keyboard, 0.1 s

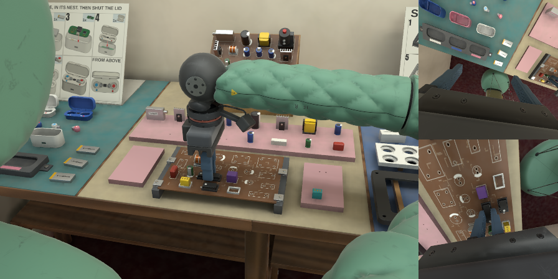R -22 488 683, 1 100 0, -25 0 -97, 13. L -415 264 792, 0 100 0, 99 0 -12, 110. Camera 1350, -2 52 86, 100 4 0

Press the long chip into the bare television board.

R> r1 x13
